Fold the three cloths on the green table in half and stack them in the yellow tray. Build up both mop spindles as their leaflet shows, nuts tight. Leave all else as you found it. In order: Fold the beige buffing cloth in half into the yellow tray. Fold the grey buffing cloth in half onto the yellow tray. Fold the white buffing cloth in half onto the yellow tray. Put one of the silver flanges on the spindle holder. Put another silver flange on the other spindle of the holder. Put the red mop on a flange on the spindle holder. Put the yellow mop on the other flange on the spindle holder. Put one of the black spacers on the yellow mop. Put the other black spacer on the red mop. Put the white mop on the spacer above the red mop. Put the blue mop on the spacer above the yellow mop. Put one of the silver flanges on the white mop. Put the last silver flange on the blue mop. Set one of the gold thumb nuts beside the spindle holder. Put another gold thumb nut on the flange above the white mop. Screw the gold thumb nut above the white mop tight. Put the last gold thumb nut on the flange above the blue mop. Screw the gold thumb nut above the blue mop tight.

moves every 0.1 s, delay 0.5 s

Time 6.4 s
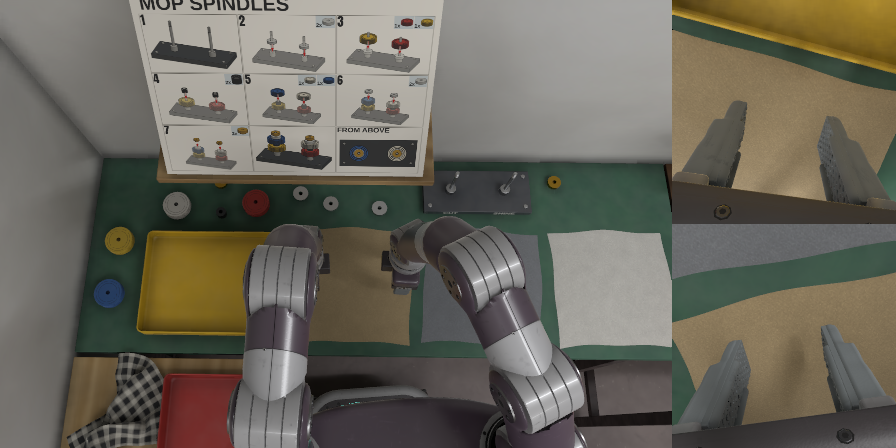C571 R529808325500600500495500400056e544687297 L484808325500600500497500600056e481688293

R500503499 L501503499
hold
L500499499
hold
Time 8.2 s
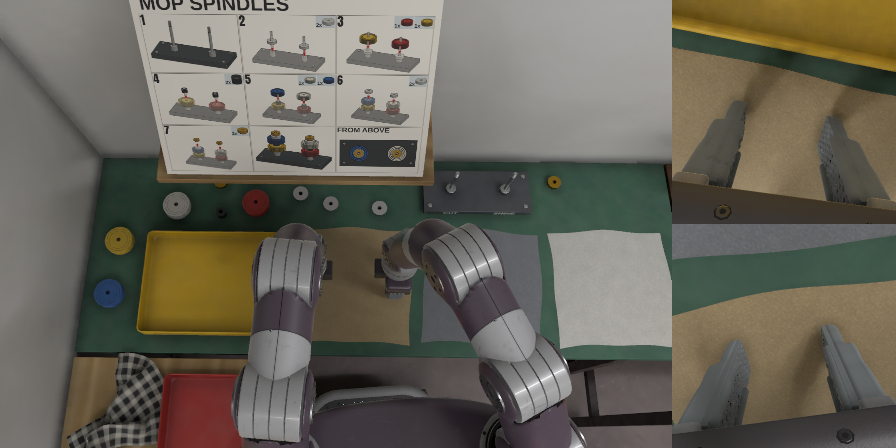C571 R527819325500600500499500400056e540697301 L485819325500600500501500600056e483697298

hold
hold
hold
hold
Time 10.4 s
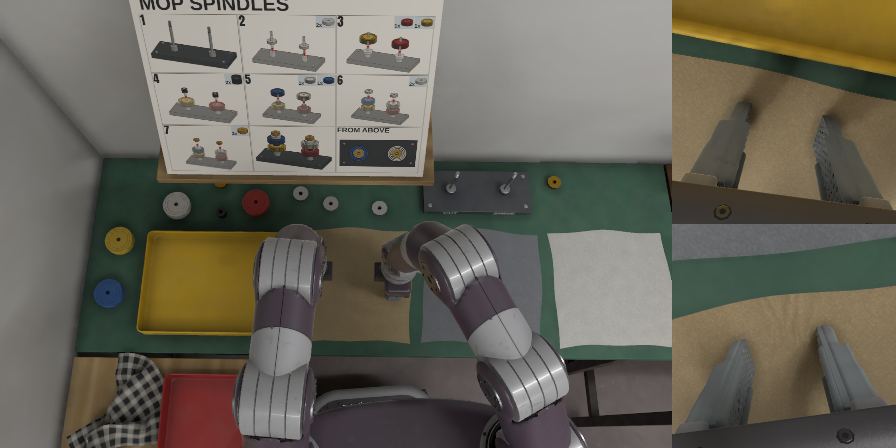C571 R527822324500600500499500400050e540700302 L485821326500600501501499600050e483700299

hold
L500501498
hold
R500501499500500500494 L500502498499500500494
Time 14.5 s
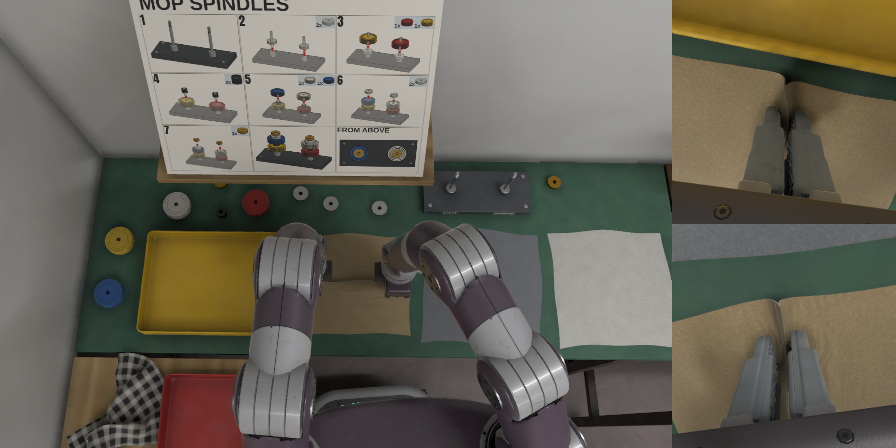C571 R527822324500600500499500400012e540699302 L485821326500600500501500600009e483700299

hold
hold
hold
hold
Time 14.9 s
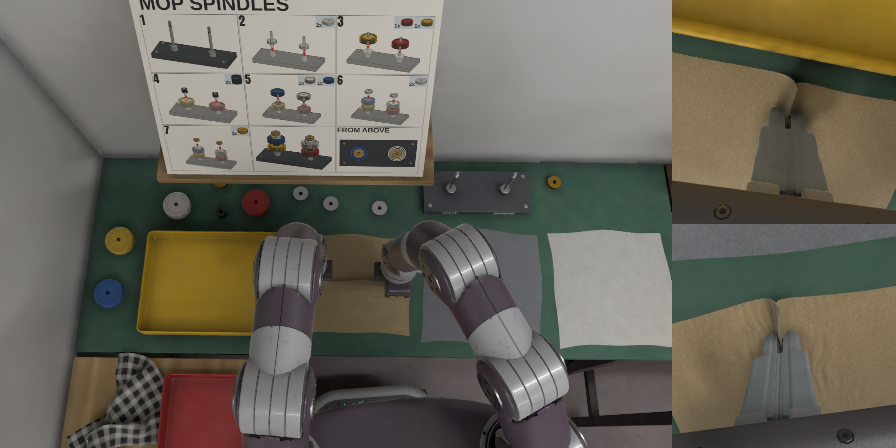C571 R527822324500600500499500400002e540699302 L485821326500600500501500600002e483700299

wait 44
R500497499 L500497499
R500494499 L500494499
R501489499 L501489499
R501485499 L501485499
R500481499 L501480499
R500478499 L500478499
R500476499 L500476500
R501476499501500500500 L500476499501500500500
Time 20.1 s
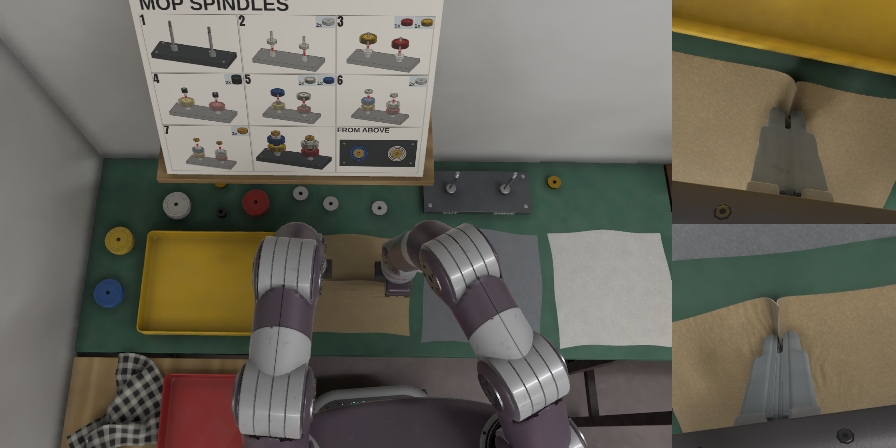C571 R527820324500600500498500400002e540697301 L485819326500600500501500600002e483698298

R501476500503500500500 L500476499503500500500
R500475499505500500500 L500475499505500500500
R500473499508500500500 L501473500508500500500
R501472499511500499500 L501472499510500500500
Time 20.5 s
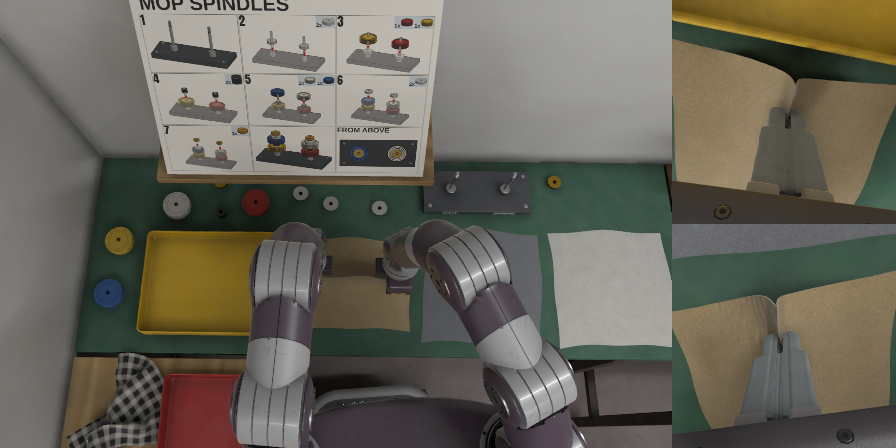C571 R527812324500600500499500400002e541692299 L485812326500600500501500600002e482693296

R501471499513500499500 L500471499512500500500
R500471499514500500500 L500471499513500500500
R500471499514499500500 L500471500514500500500
R500472500513500500500 L500471500514500500500
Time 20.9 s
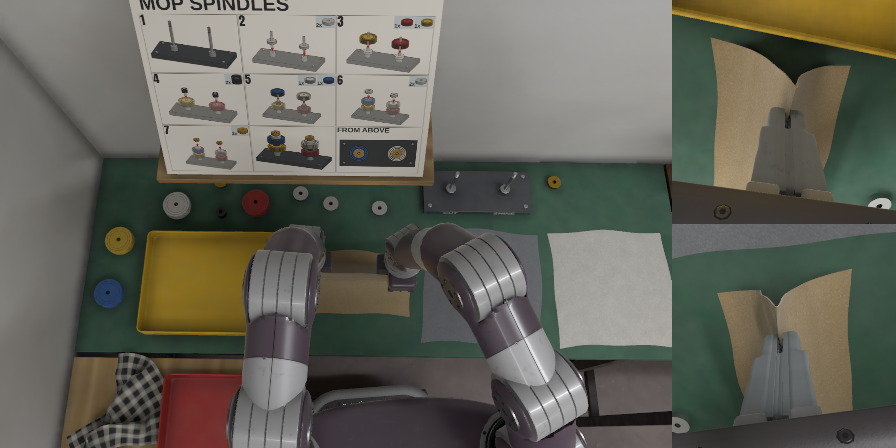C571 R527801324500600507498507400002e544682291 L485800326500600508501492600002e482682288

R500474500512500500500 L501474499512500500500
R501477500511500500500 L501478499510500500500
R501484499508500499500 L500484500507500500500
R500490499505500499500 L500490500504500500500
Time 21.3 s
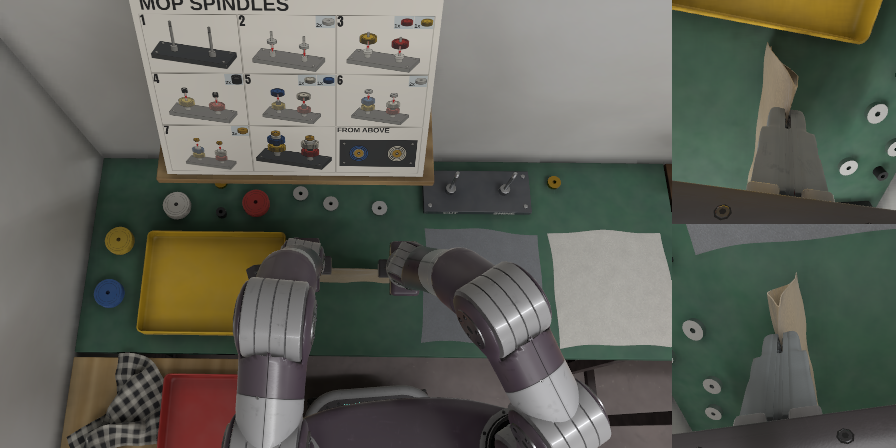C571 R527790324500597524499524403002e546675282 L485789326500597524501476597002e481675279

R500495500 L500495500502500500500
hold
hold
hold
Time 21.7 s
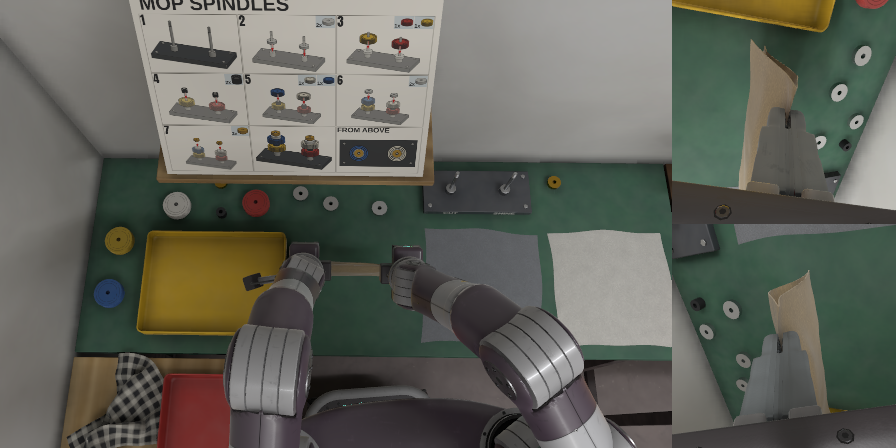C571 R528779323500591541499541409002e553672266 L485779326501591541501459591002e480670262

hold
hold
hold
hold
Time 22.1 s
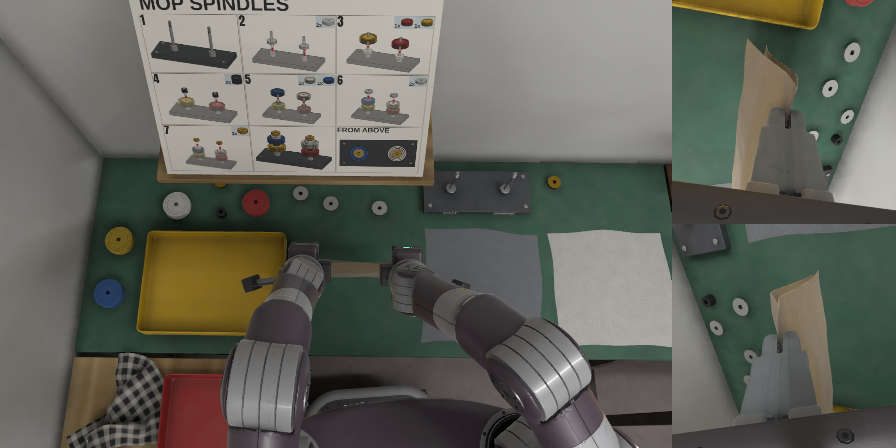C571 R527778324500590543500543410002e554671265 L485777326501591542501458591002e480670260

hold
hold
hold
hold
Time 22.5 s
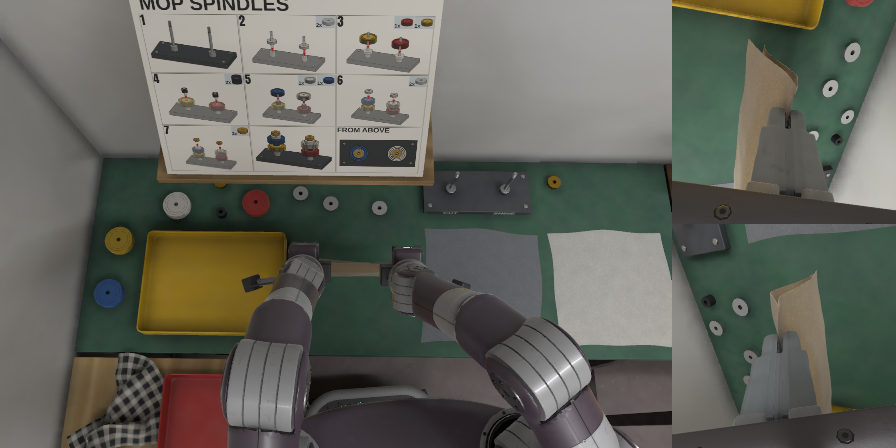C571 R527778324500590543500543410002e554671265 L485777326501591542501458591002e480670260

hold
hold
hold
hold
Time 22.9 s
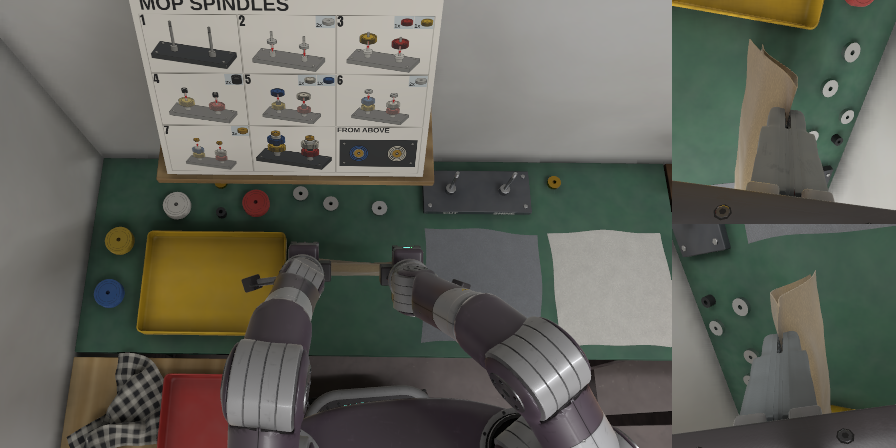C571 R527778324500590543500543410002e554671265 L485777326501591542501458591002e480670260

hold
hold
hold
R498499500 L498499500
R494499501 L495499501
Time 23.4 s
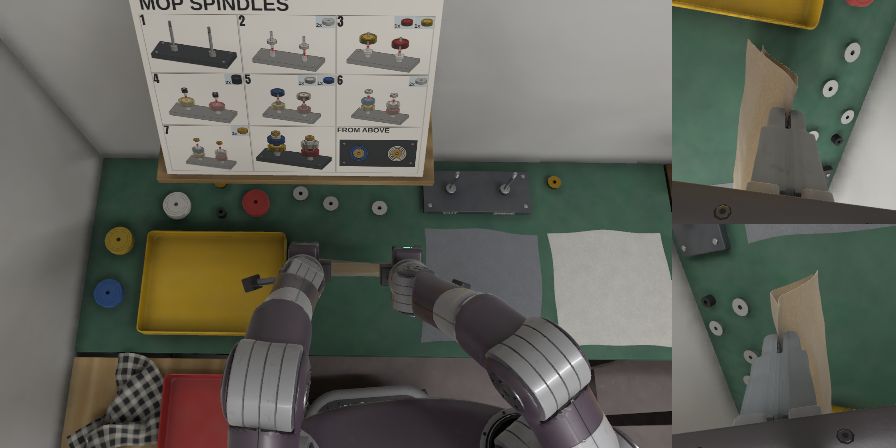C571 R527778324500590543500543410002e554671265 L485777326501591542501458591002e480670260

R489499503 L489500502
R485499505 L484500504
R480499507 L479499506
R475500509 L475498507
R470500510 L470499509
R468499511 L467498510
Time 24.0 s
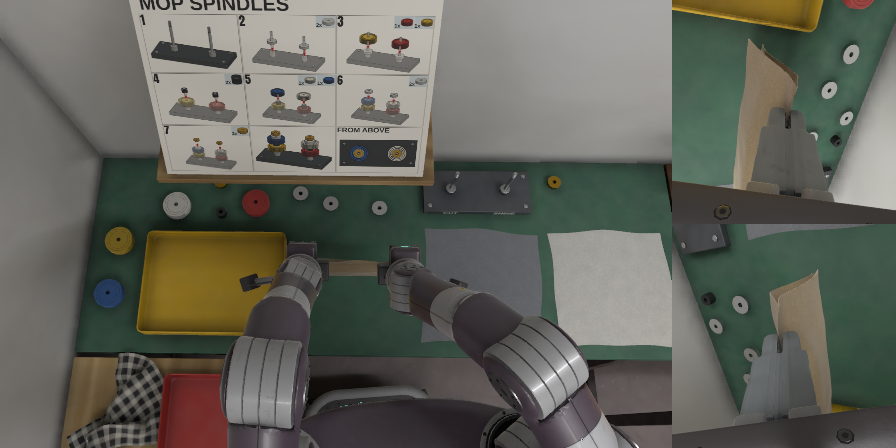C571 R526778324500590543500543410002e553672265 L483777327501591542501458591002e480669261

R467498511 L466498510
R467498511 L467497510
R467499510 L467497510
R467499510 L467497510
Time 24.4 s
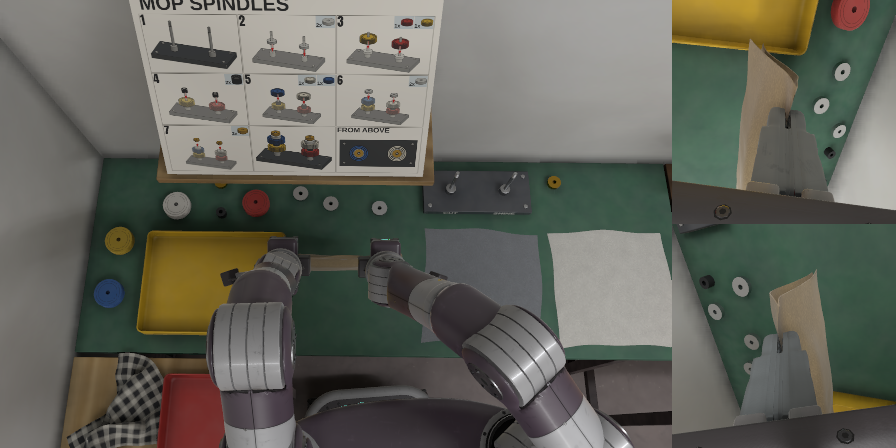C571 R517778327501591543500543409002e548673269 L474778329501591542501458591002e476665270

R467499511 L467498510
R467499511 L467499509
R467499509 L467499508
R467499507 L467499507
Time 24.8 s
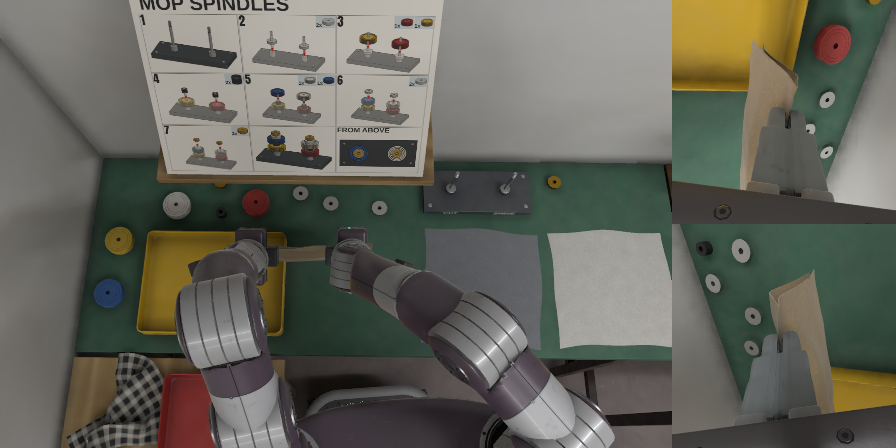C571 R502778332501591542500542409002e539677273 L460778333501591542501458591002e468665277

R467500506 L467499505
R466500505 L466500504
R466501505 L466500504
R466501504501500501500 L467501504
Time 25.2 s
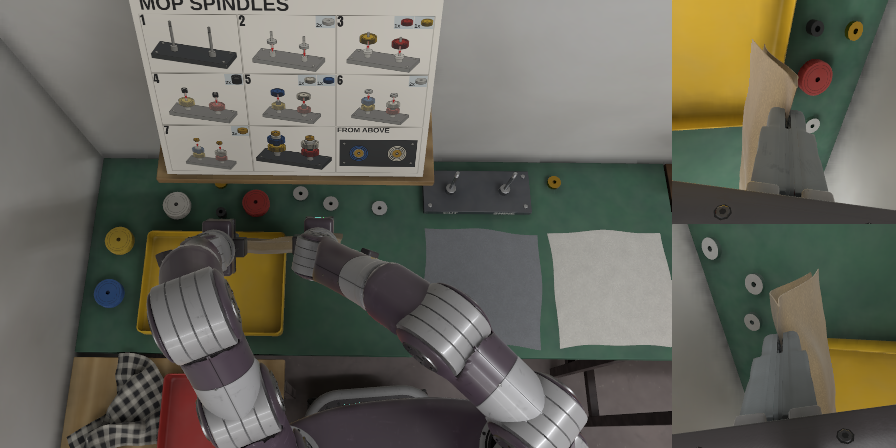C571 R488778337501591542500542409002e531682277 L446778338501591542501458591002e460667279

R469501503 L469501503
R472500503 L472500502
R477500502 L477499501
R482500501 L482499501
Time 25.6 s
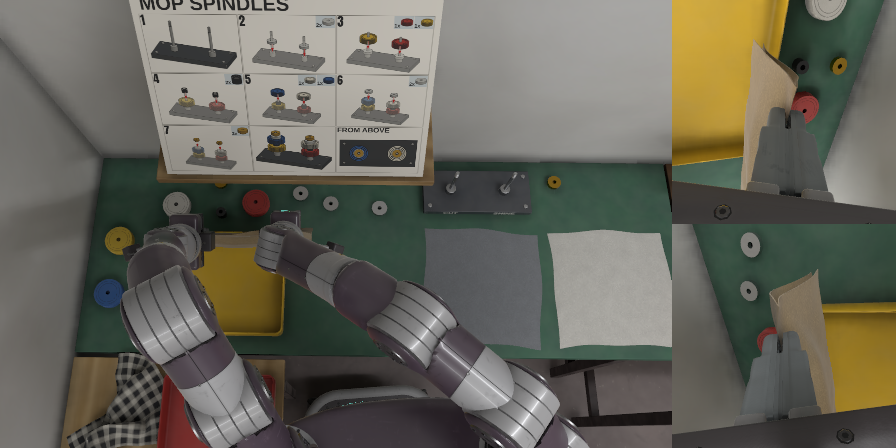C571 R473779340501591542500542409002e522689280 L431779340501591542501458591002e452670280

R488499501 L488499501
R493499500 L493499501
R498499499
R500499499 L500499499
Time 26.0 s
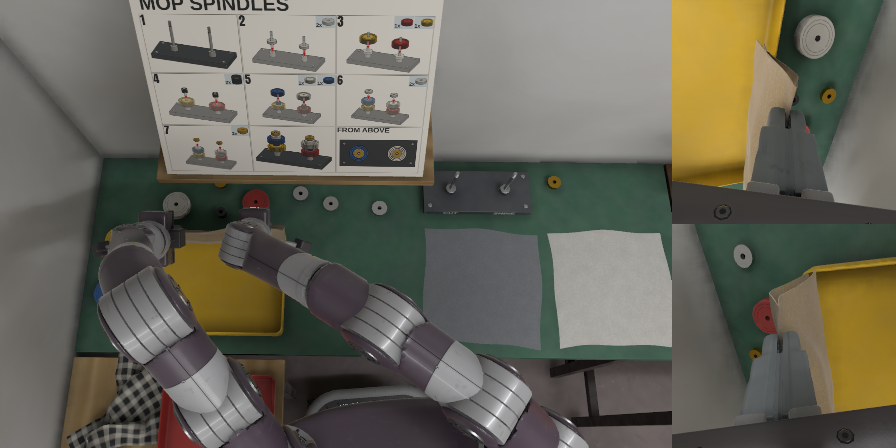C571 R460780341501591542499542409002e514699281 L418779342500591542501458591002e445674280

hold
hold
hold
hold
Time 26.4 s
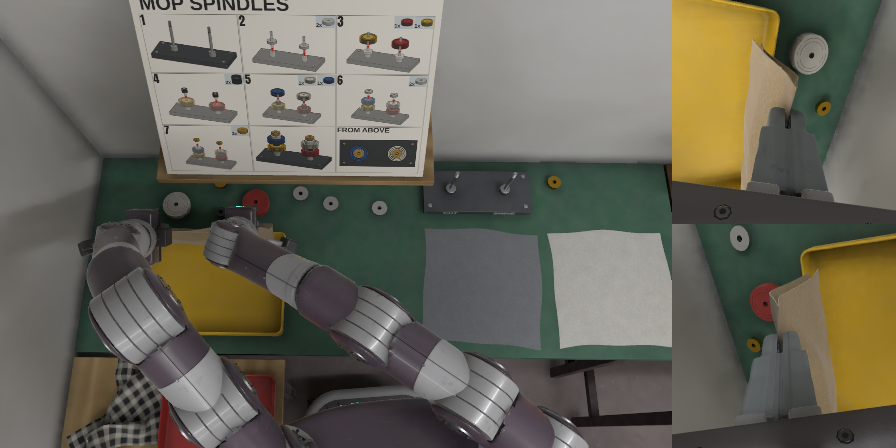C571 R455780342500590543499543410002e511704282 L413780342500591542501458591002e442676280

hold
R502499499
L501499499500500499500
hold
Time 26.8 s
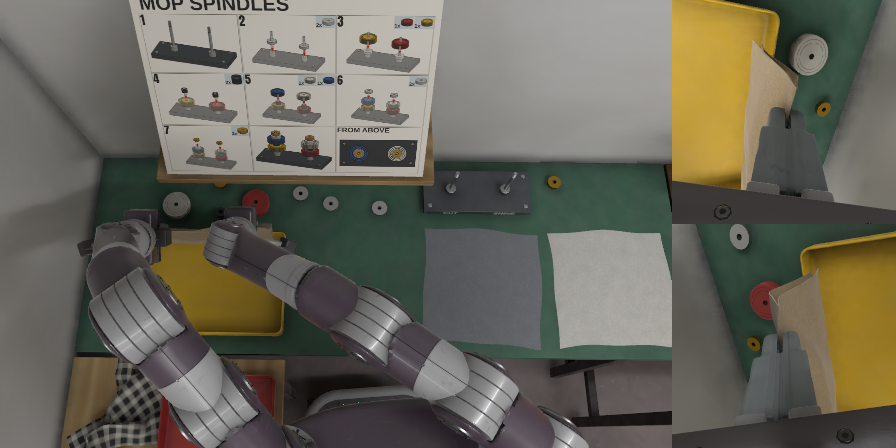C571 R455780342500590543499543410002e511704282 L413780342500591542501458591002e442676280

hold
hold
hold
hold
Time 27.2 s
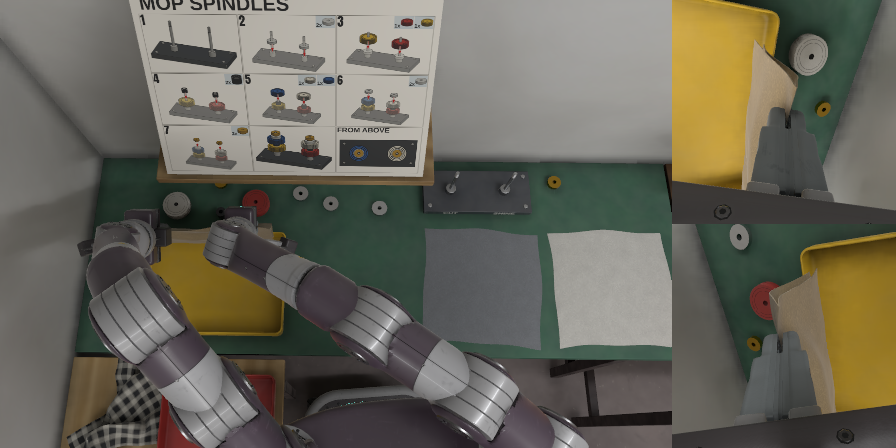C571 R455780342500590543499543410002e511704282 L413780342500591542501458591002e442676280

hold
R501501499 L501501499
R501504500 L501504500
R501510500 L501510500
R501514501 L500514500
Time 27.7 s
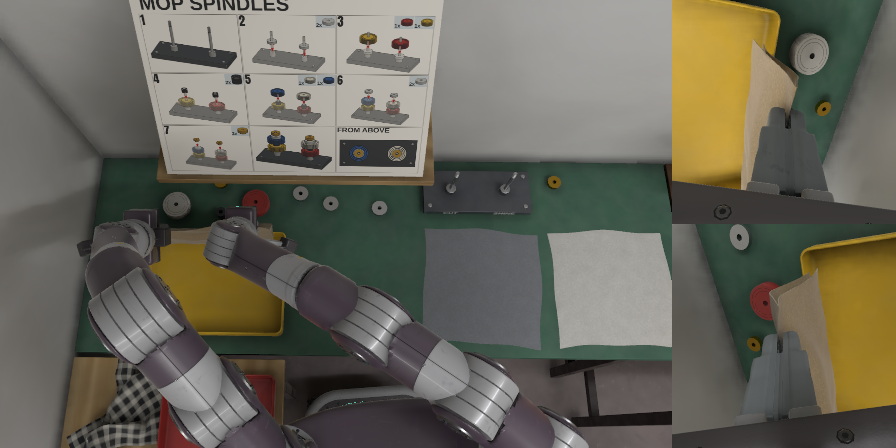C571 R455780342500590543499543410002e511704282 L412780342501591542501458591002e441676280

R500518500 L500517500
R500519499 L500518499
R500517495 L501518495
R501515492 L501515492
R501512490 L501512490
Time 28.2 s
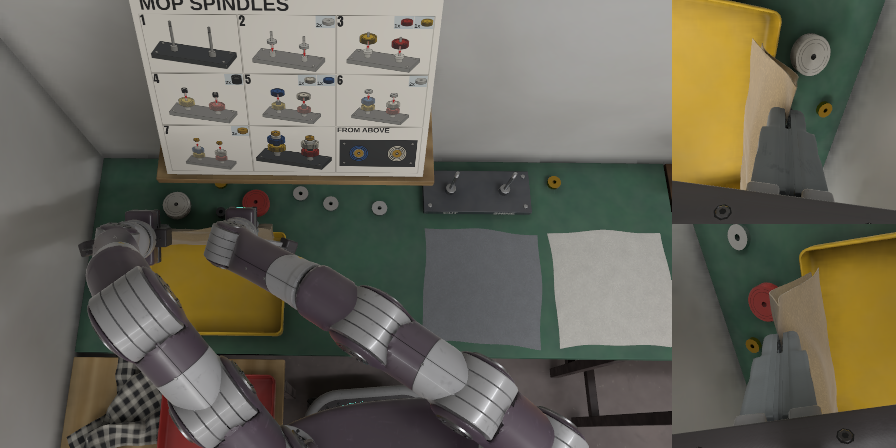C571 R455782342500590543499543410002e510706282 L413782343501591542501458591002e441678282

R501511488 L501511488
R501510487 L501510487
R501511487 L501510487
R501510487 L502510487
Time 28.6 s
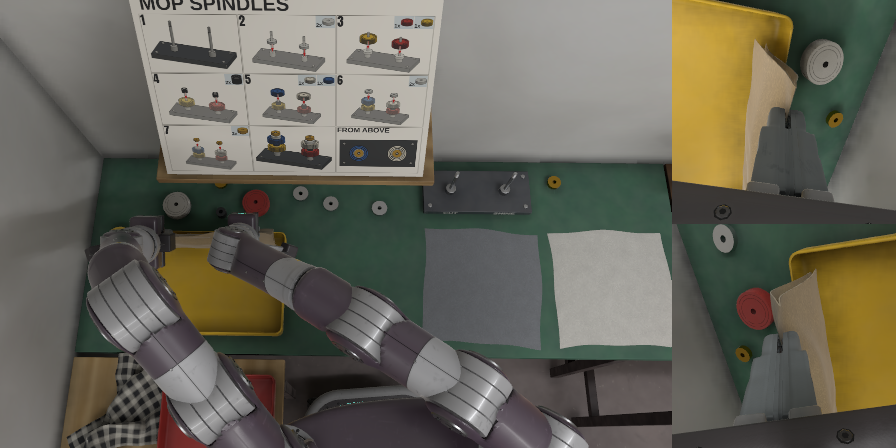C571 R455790342500590543499543410002e509711283 L412790342501591542501458591002e438683284

R501510487 L502510487
R501510487 L501510487
R501510487 L501510487
R501510487 L501510487
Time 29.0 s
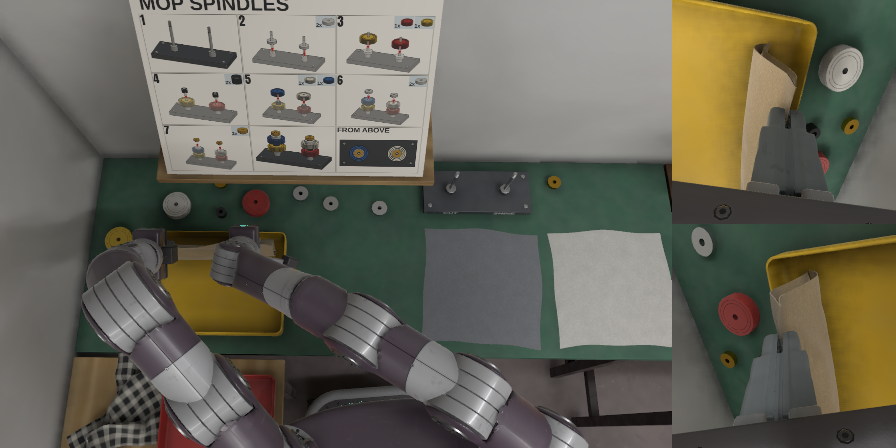C571 R455796337500590543499543410002e508712281 L412795338501591542501458591002e436685285

R501510487 L501509487501500501500
R501510487 L502510487
R501510487 L501509487
R501510487 L501509487
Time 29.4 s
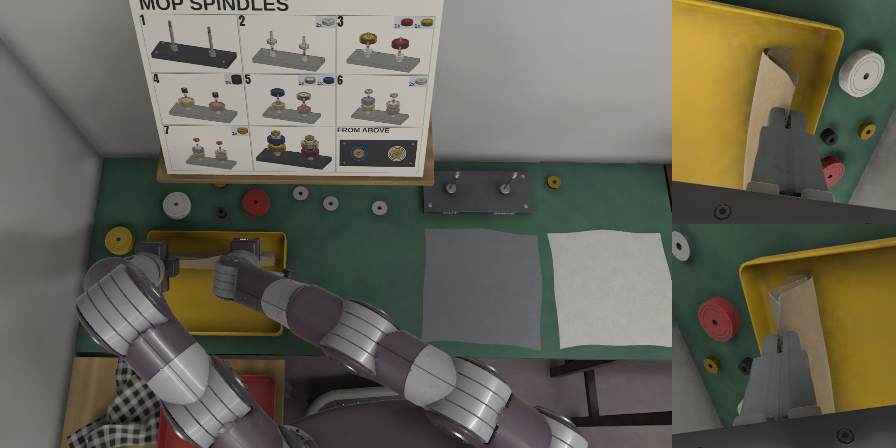C571 R455801332500590543499543410002e507713278 L412801332501591542501458591002e433687284

R501510487 L501510487
R501510486 L501510486
R501510486 L501510486
R501510487 L502509487
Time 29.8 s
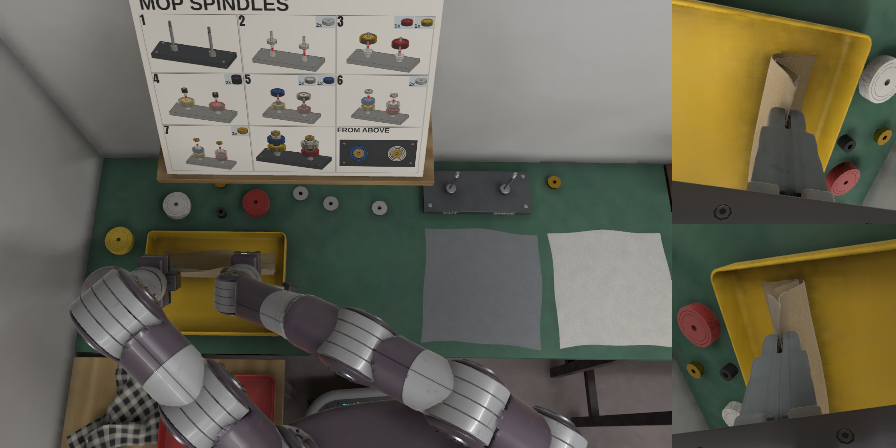C571 R455806327500590543499543410002e506714276 L412806327500590543501457590002e430690283

R501510487 L502510487
R501509487 L501510487
R501509487 L501510487
R501509488 L501508488
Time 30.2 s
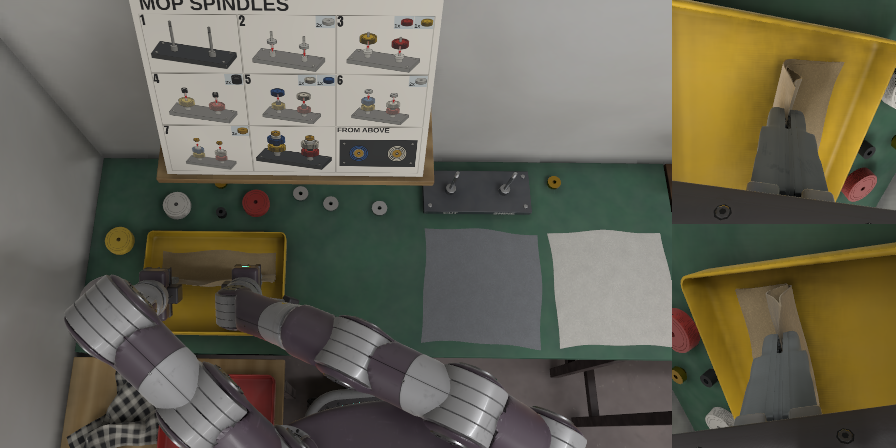C571 R455810322500590543499543410002e505716274 L412810323500590543501457590002e428692282

R501508490 L502507489
R501505493 L501505493
R501503495 L501503495
L501500497500499500500
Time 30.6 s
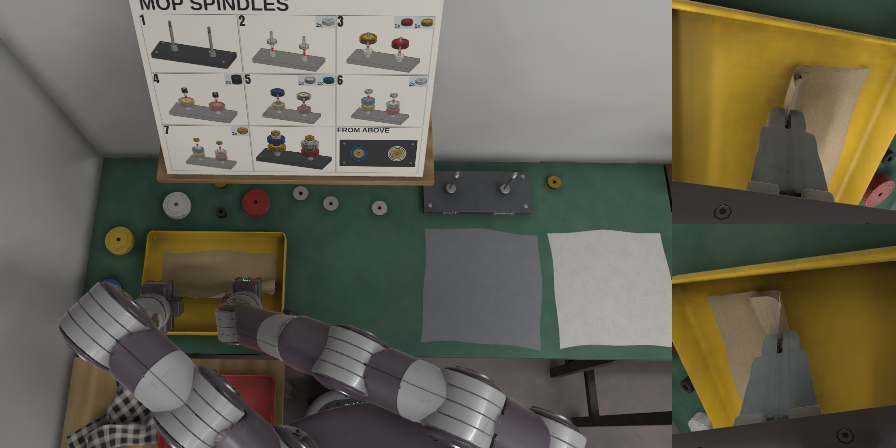C571 R455814317500590543499543410002e504718271 L412814317500590543501457590002e425695281

hold
hold
hold
hold
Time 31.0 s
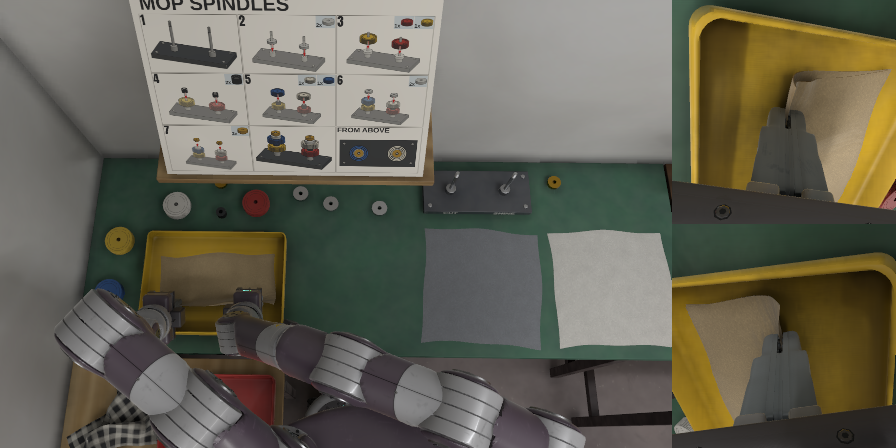C571 R455818313500590543499543410002e503719269 L412818313501591542501458591002e423698279

hold
hold
L502499500
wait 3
R501499499500500500520 L501499499500500500520
hold
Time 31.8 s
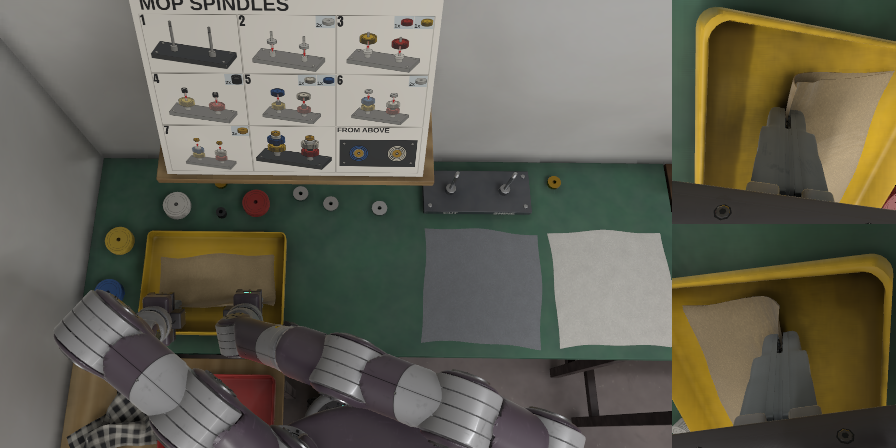C571 R455819312500590543499543410002e503720269 L412818313500591542501458591002e423698279

hold
hold
hold
hold
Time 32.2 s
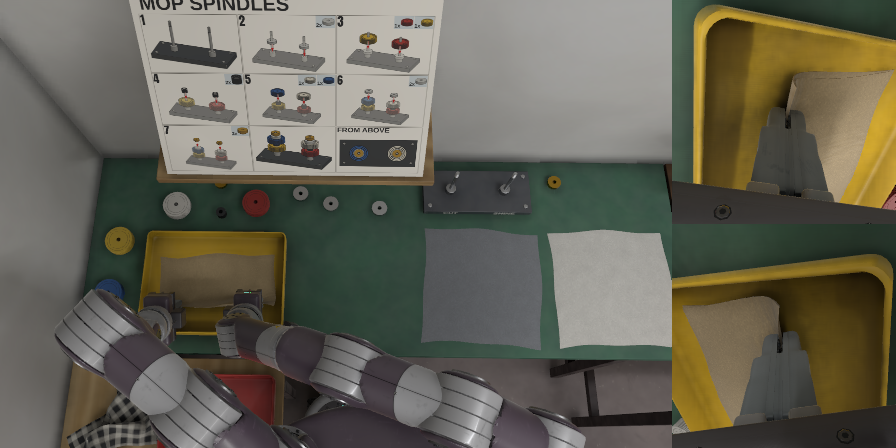C571 R455819312500590543499543410010e503720269 L412818313500591542501458591021e423698279

R501498498 L501498498
R501497497 L501497496
R501496495 L501496494
R501495493 L501494493
R501493491 L502492491
R502490490 L502490490
R502488490 L501488491
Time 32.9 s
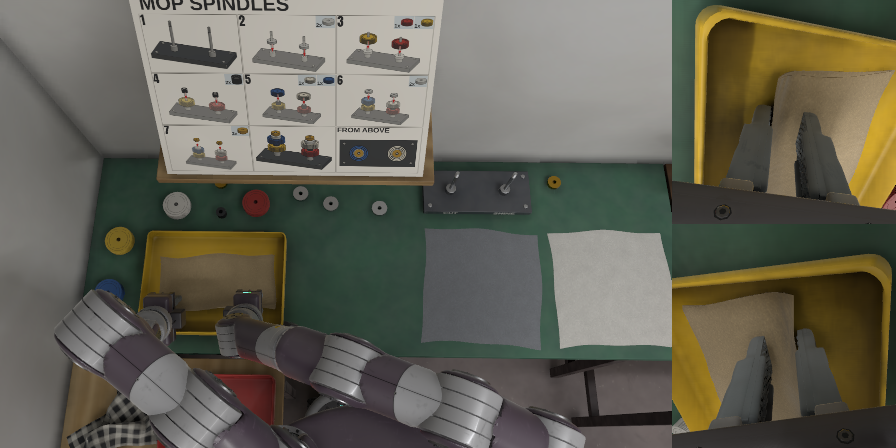C571 R455818312500590543499543410022e503720269 L412818313500591542500458591022e423698279

R501485492 L501486492
R502482495499500500500 L502483495
R503479498498500500500 L503480498498500500500
R504477502497500500500 L504477502497500500500
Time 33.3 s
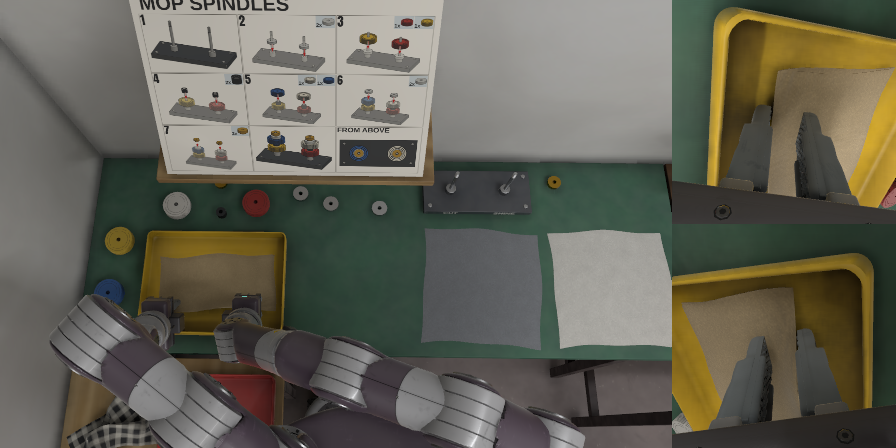C571 R455816309500590543499543410022e503718268 L412815310500591542501458591022e423696277

R505476504496500500500 L505476505496501500500
R506478506496500500500 L505478506496501500500
R505481506496500500500 L505481506496500500500
R504486504497500500500 L504486504497500500500
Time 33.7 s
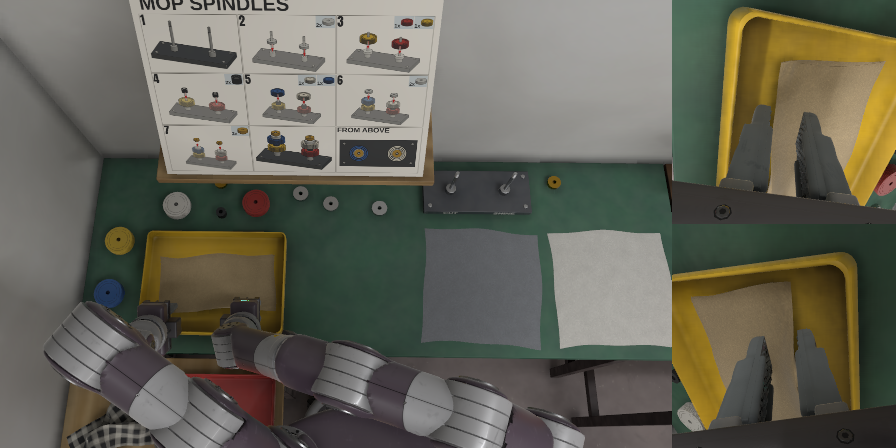C571 R455809307500591542499542409022e505710266 L412808307500591541500459591022e425688274

R503491502498501500500 L503491502498500500500
R502495501
R501497500
hold
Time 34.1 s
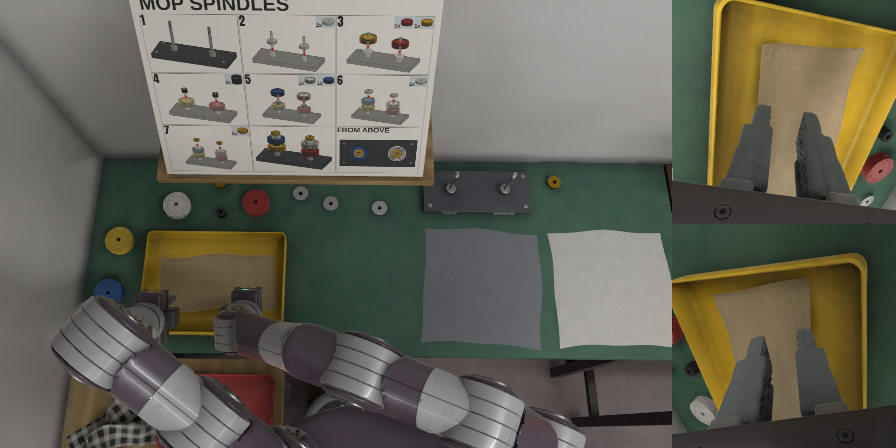C571 R457800309500593536500536407022e508703268 L414799310500593536501464593022e431680274

hold
R506500499 L506499500
R512500500499500500503 L512499501499500500503
R522500501498500500500 L522500502498500500500
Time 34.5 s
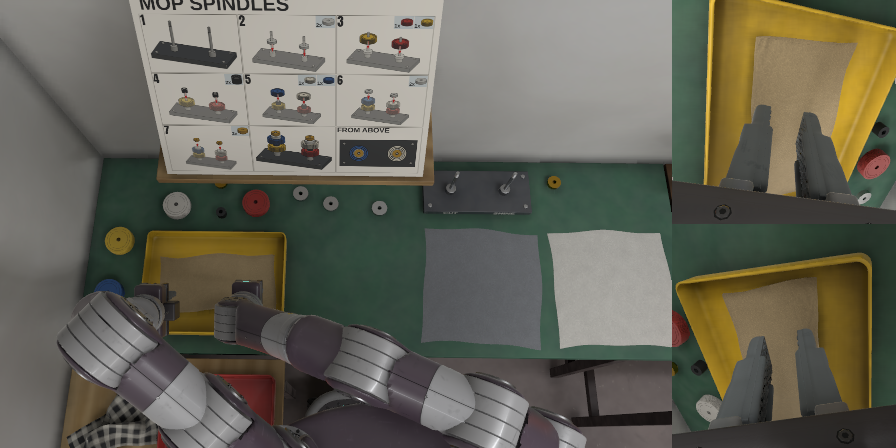C571 R457798310500594535499535406022e509701269 L414797310500594534501466594022e433678274

R531501502498500500500 L531501503497501500500
R540502503497500500500 L539502504497501500500
R545502503496501500505 L545502504497501500505
R547502503496501500500 L547503504497500500500
R548503503496501500500 L548503504497501500500
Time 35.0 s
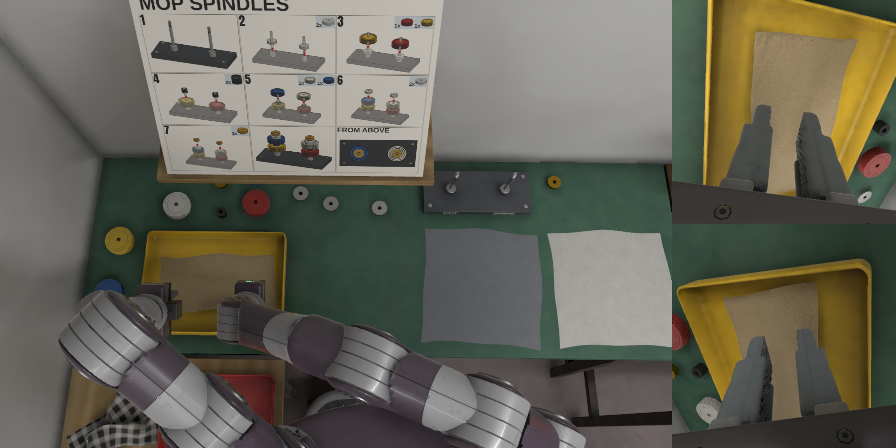C571 R459798310500594534499534406025e510700269 L416797311500594534501466594025e434678275

R547503503496501500500 L547503504496501500500
R547502503497501499505 L547503504496501500505
R547502503497501499500 L547503505496501500500
R548502503496500500500 L547502504497501500500
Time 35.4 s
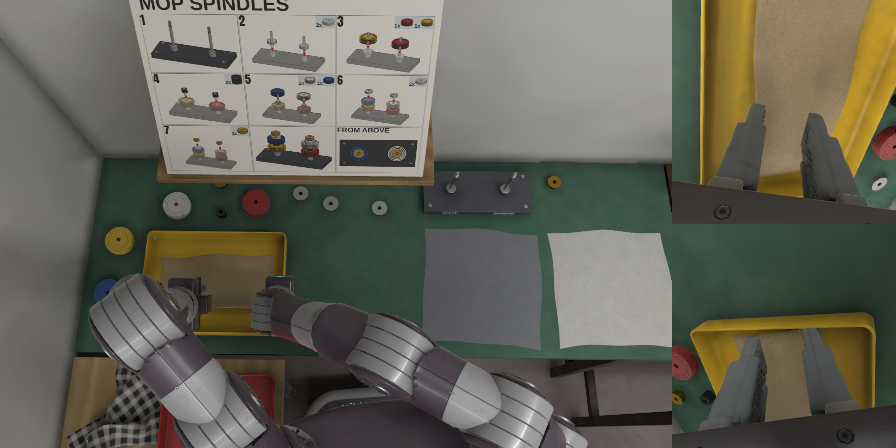C571 R474799312500595530498530405030e517693272 L431798313500595530502470595030e443677279

R548503503496501500500 L547502505497501500500
R547502503497501499505 L547503505497500500505
R547502503497501499500 L547504505497500499500
R547502504496501500500 L547503505497501499500
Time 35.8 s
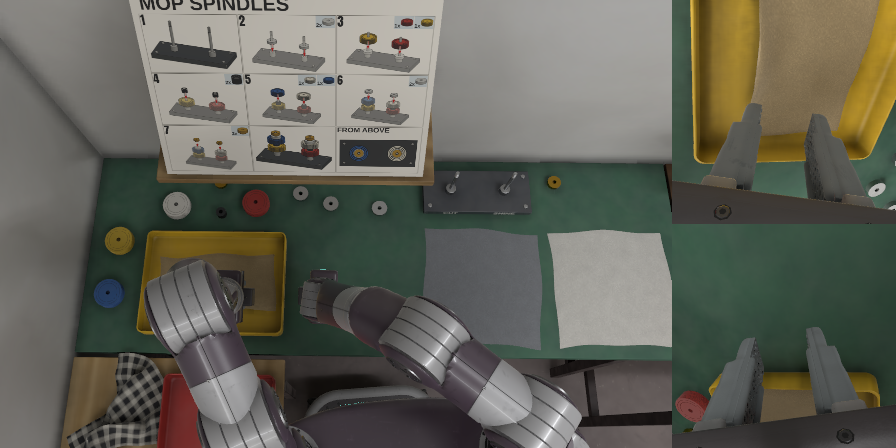C571 R496800314500597525497525403035e529687276 L453800315500597524503476597035e462677284

R547503504496501500500 L547503505496501500500
R547503504496500499505 L548504506496501500505
R547502503497500499500 L548504505497501499500
R547502504497501499500 L547504505497501499500
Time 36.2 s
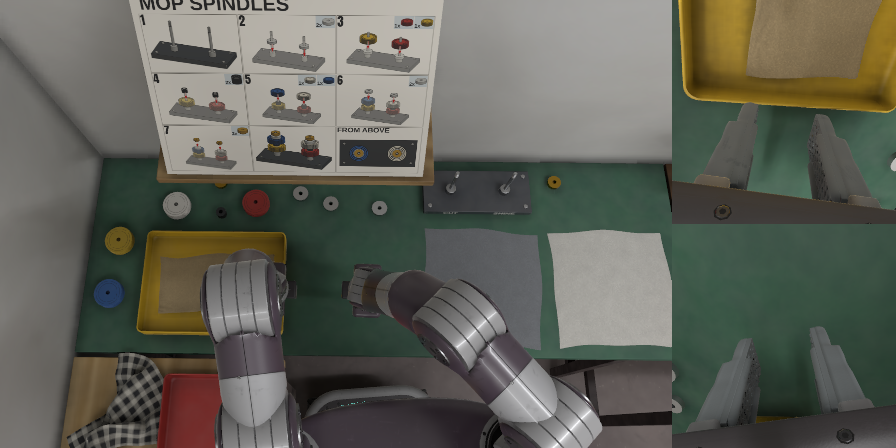C571 R516801316500598520496520402040e539683281 L473801318499598519503481598040e476679286

R547502504497501500500 L547503505497501500500
R546502504496501500505 L547503505497500500505
R546502504496501499500 L547503506497500499500
R546502505496501499503 L546503507497501499503
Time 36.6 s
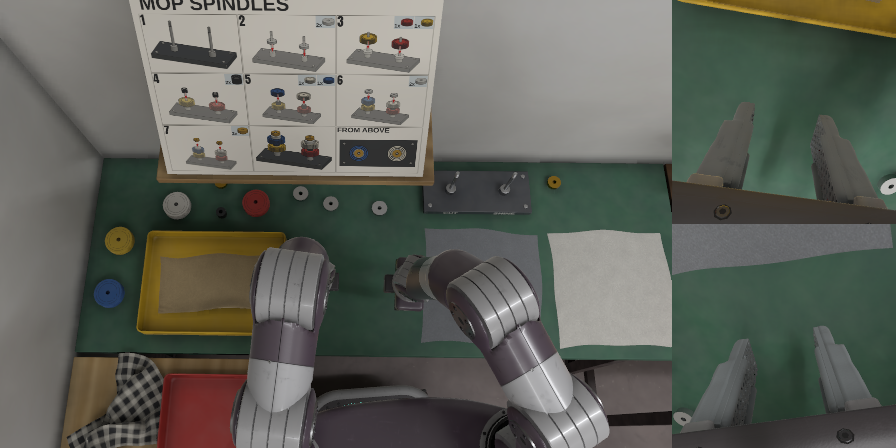C571 R533803317500599514496514401045e547681286 L490802320499599514505486599045e487680290

R546501506497500500500 L547503506496501499500
R546501506497500500500 L547503506496500499500
R545502505497501500500 L545504506497500499500
R543504504497501500503 L542505506498501499503
